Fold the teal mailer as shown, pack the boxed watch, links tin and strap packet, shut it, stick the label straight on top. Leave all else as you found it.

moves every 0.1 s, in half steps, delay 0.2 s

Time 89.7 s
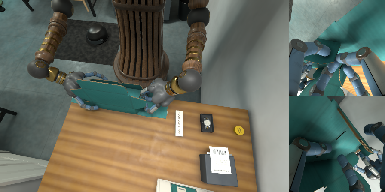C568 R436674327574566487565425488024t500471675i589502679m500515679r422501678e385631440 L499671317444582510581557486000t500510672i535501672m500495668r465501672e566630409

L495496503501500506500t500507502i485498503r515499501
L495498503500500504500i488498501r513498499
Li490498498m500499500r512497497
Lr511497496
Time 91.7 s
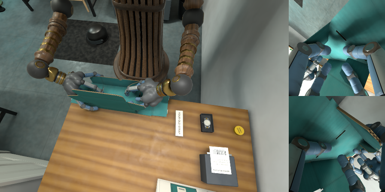C568 R436673327574566487565425488025t500470675i585500680m500515679r418500678e385631440 L482670320428568513567574489046t500533679i532500678m500467679r468500678e560632411

hold
hold
hold
Li503498501
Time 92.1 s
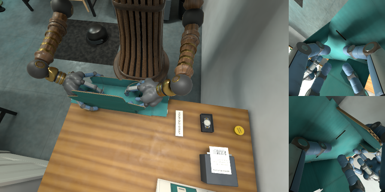C568 R436673327574566487565425488025t500470675i586500680m500515679r418500678e385631440 L482670320427568513567574488046t500533679i533500679m500467679r466500679e560632411

hold
Lr499499500
hold
Li502498502
Lr499499500
Li501498501
Lr499499500
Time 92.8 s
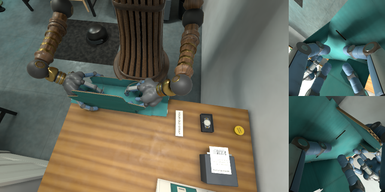C568 R436673327574566487565425488025t500470675i586500680m500515679r418500678e385631440 L482670320427568513567574488046t500533679i534500679m500467679r467500679e560632411

hold
Li501499500r499499500
hold
Li501500500r499499500
Li501500499
L503500501
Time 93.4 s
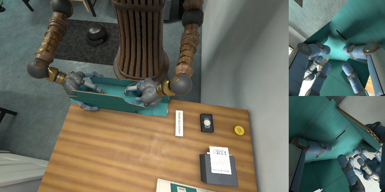C568 R436673327574566487565425488025t500470675i586500680m500515679r418500678e385631440 L481670320428568513567574488046t500533679i533499680m500467679r467500679e560632411

L528498496500500496500e517494493
L557492487498500492500e528490488
L576484484497500490500i503500501
Rt500492504i501501500 L584478486496500489500r499500500
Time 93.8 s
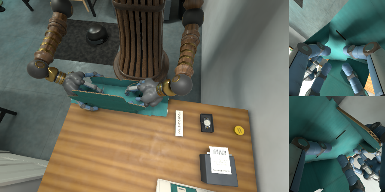C568 R436673327574566487565425488025t500470675i584500680m500515679r418501678e385631440 L484670319428569513568573488046t500533679i532499678m500467679r467499679e561632410

Rt500487506i504501499 L588470500494496485500i500501500r500501500
Rt500481508i506501499 L584466514490492483500i499501500
Rt500475508i504500499 L567476524483486487500r501501500
Rt500473508i501500499 L547490528479482491500
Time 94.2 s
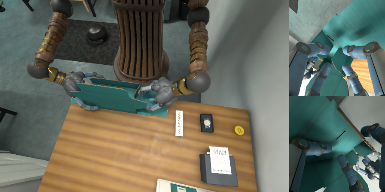C568 R436674327574567487565425488024t500472675i583501680m500515679r421502678e385631440 L502665317434575509574566487046t500533679i534499679m500467679r466499679e567631411

Rt500473508i496499500 L531500530481480495500
Rt500472508i491499501 L524502525482482497500
L519504521482484497500
Rt500492504i496500501 L520504523482482497500
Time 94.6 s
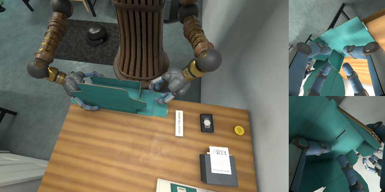C568 R436673327574566487565425488025t500470676i587501678m500515679r421501678e385631440 L514663322440579490580559488046t500533679i533500679m500467679r467500679e554638428

Rt500488505i495500501 L521504525482482497500e380498556
Rt500482506i495500501 L521506527480480498500e397492557
Rt500474508i493500501 L524510530477478497500e405486567
Rt500473508i492500501 L529514534476474495500e401478573
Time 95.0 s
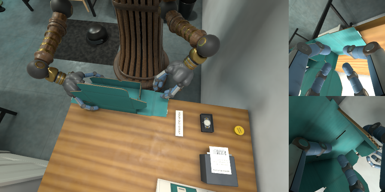C568 R436674327574566488565425488024t500472675i584501679m500515679r421502678e385630440 L519663326443577471582557491046t500533679i533500679m500467679r467500679e528639441

Rt500473508i491499501 L531520533476470495500
Rt500472508 L526528529479468496500
L517544518486466496500
L511560507492464498500e419460536
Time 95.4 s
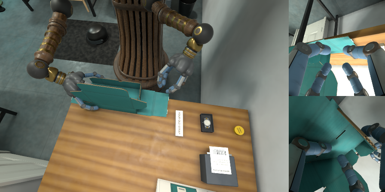C568 R436673327574566487565425488025t500470675i582501680m500515679r421501678e385631439 L526666331452571448584554497046t500533679i533500679m500467679r467500679e506635456

L505562488495466499500e437468516
L498554469498472497500e462482499
L492534454501482497500e490498483
L489512446e510510473
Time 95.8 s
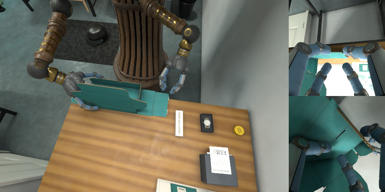C568 R436673327574566488565425488025t500470675i581500680m500515679r421501678e385630439 L529677332468566432583553513046t500533679i533500679m500467679r467500679e490627463

L492502463
L496500486
hold
hold
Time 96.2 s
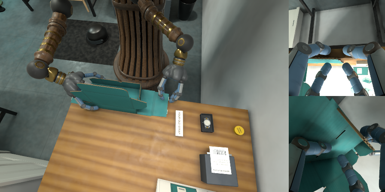C568 R436673327574566488565425488025t500470675i581500680m500515679r421501678e385631439 L528681322474567431583552520046t500533679i533500679m500467679r467500679e490628459

L500474496498512501500
L499450494498522501500e545522486
L497444490498530501500e559528475
L491454484498538501500t500495498e574532469
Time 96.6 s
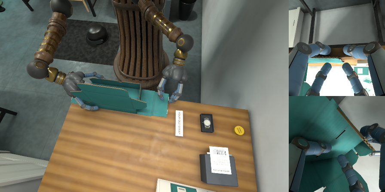C568 R436673327574566488565425488025t500470675i581500680m500515679r421501678e385631439 L527679322472567431583552518048t500535680i533500679m500467679r467500679e492629459

L489466485498540501500t500497499
L488468491498540501500i499499500
L485468495498540501500t500501500
L484468496499538503500
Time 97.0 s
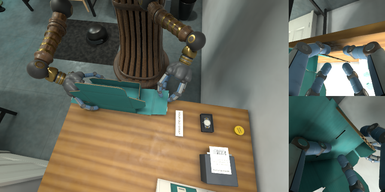C568 R436673327574566487565425488025t500470675i581500680m500515679r421501678e385631439 L525669320457567440585552497045t500532679i534501679m500467679r467500679e506635453

L483470494499538503500
L478472494499538503500i498498499
L476470495498538504500i497498499
L476470495498538504500
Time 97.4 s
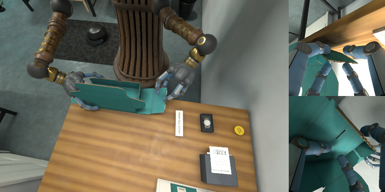C568 R436673327574566487565425488026t500470675i581500680m500515679r421501678e385631440 L520662319440567456580553470046t500533679i534501679m500467679r467500679e528640443

L475472496500538504500
L471472498500536504500
L467472498499536505500
L464472498499536505500
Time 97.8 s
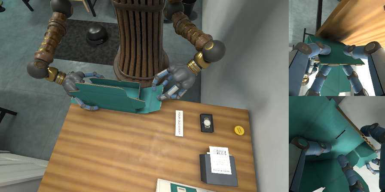C568 R436673327574566487565425488026t500470675i581500680m500515679r421501678e385631440 L515657319429565472569554451046t500533679i533500679m500467679r467500679e542640435

L460472498499536505500i497499499e573480439
L455474498500536507500
L450474501500534512500
L439476503499532514500
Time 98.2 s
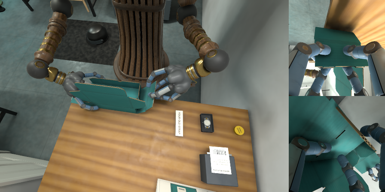C568 R436673327574566487565425488026t500470675i581500680m500515679r421501678e385631440 L507651319423563493551555434046t500533679i533500679m500467679r467500679e557636423

L434486506497524515500
L432498510494516517500i499499499
L435512512488508519500
L445522513484502516500
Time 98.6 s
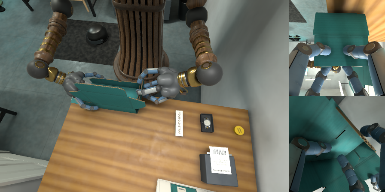C568 R436673327574566487565425488026t500470675i581500680m500515679r421501678e385631440 L494646320418556512529558424046t500533679i532500679m500467679r467500679e564632412

L476530510488498511500
L508534502492498507500
L533536497494498501500i501500501
L541540495497498495500i503501502
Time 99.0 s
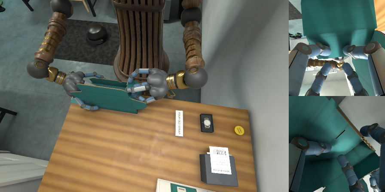C568 R436673327574566487565425488026t500469675i581500680m500515679r421501678e385631440 L484650322413548511519554418046t500532678i530499677m500467679r467500679e559634416

L528544496498498485500t500502502i505502503
L509546499497498479500t500503502i507503504
L497530502498498485500i510503505
L492516502i514505506
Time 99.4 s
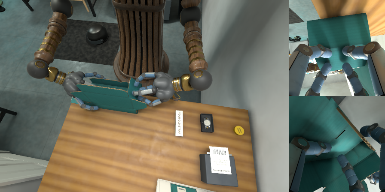C568 R436673327574566487565425488026t500469675i581500680m500515679r421501678e385631440 L491657321414551508522550416045t500532678i526497676m500467679r467500679e559635418

Li518506508m503500500
Lt500500499i521507509m504500500
L494512501498500497500i523508509
L497510502498512497500i526509510m505500500
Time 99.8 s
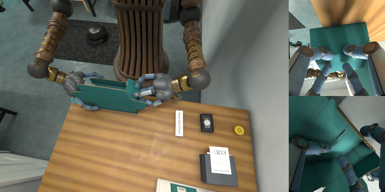C568 R436673327574566487565425488026t500469675i581500680m500515679r421501678e385631439 L492660321417556508525549416047t500533679i521496673m497467679r467500679e558635418

L498506501497526499500e540476449
L503502498497530499500i498499499m506500501
L503504501499524498500i488496496m504500500r502500499
L498506504500504500500t500497499i482496494m500505498r506500498
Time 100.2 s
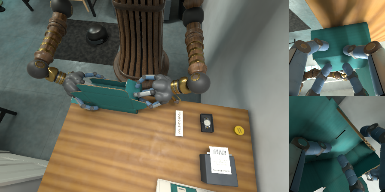C568 R436673327574566487565425488026t500470675i581500680m500515679r421501678e385631440 L492661321419556515517548414047t500533678i545504683m498467678r467500679e563633412

L494508506500484500500t500494498i483498494m498510496r511500496
L491508508499472498500t500494497i487499494m498510495r512500495
L487506505499470498500t500502501i504500501m498498501r496500501
L488506503499480498500m499495503r492500503
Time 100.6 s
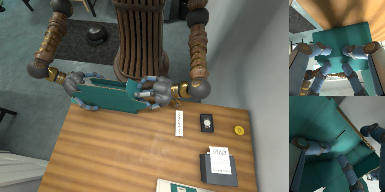C568 R436673327574567487565425488026t500469675i581500680m500515679r421501678e385631440 L493662321419556519513548413042t500531677i529500678m501469677r471500677e564631410

Lm499491506
Lt500502501i505500502m499491506
Li504500502m500491506
Lm501492504
